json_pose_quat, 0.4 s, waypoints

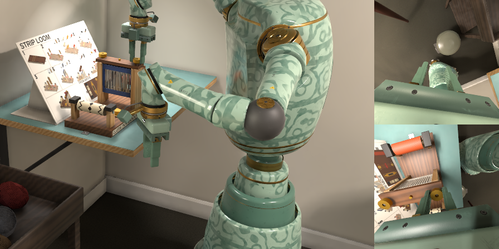R 429 -252 212, 1 0 -100, -87 50 -1, 28. L 431 325 125, 0 0 -100, 26 -97 0, 43. Base. Camera 568 1489 741, -17 -90 -40, -98 16 7
{"right": {"position": [0.429, -0.252, 0.212], "rotation": [0.003, -0.500, 0.866, -0.002], "gripper": 0.028}, "left": {"position": [0.431, 0.325, 0.125], "rotation": [0.002, 0.992, 0.129, 0.002], "gripper": 0.043}, "base": [0.000, 0.000, 0.000]}

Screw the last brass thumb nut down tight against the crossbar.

{"right": {"position": [0.428, -0.251, 0.210], "rotation": [0.002, -0.455, 0.891, 0.000], "gripper": 0.043}, "left": {"position": [0.431, 0.325, 0.124]}}
